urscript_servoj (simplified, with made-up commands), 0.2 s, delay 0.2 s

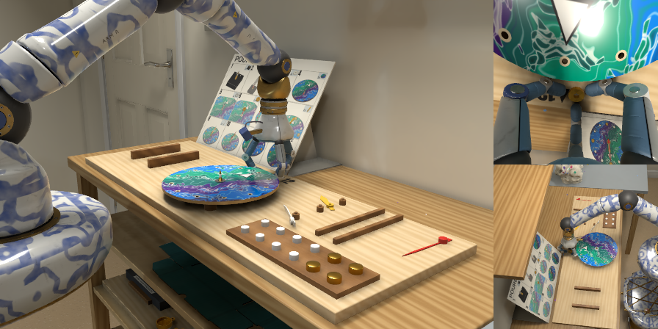R joints 1 50 10 75 -9 56 -60, 624 43 17, -1 0 -100, 34 94 0, 33, tips 0 -25 132, 21 12 132, -21 12 132. Torso joints 490. Base. Camera -52 -783 355, 57 78 -28, 81 -59 -1
servoj([0.0258, 0.8714, 0.1711, 1.3078, -0.1573, 0.9828, -1.0461])
rq_move(196)
set_thumb([0.000, -0.025, 0.132])
set_index([0.021, 0.012, 0.132])
set_middle([-0.021, 0.012, 0.132])
set_torso([0.490])
set_base([0.000, 0.000, 0.0000])

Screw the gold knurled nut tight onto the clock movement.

servoj([0.0259, 0.8733, 0.1710, 1.3080, -0.1571, 0.9804, -1.0457])
rq_move(214)
set_thumb([0.000, -0.019, 0.133])
set_index([0.017, 0.010, 0.133])
set_middle([-0.017, 0.010, 0.133])
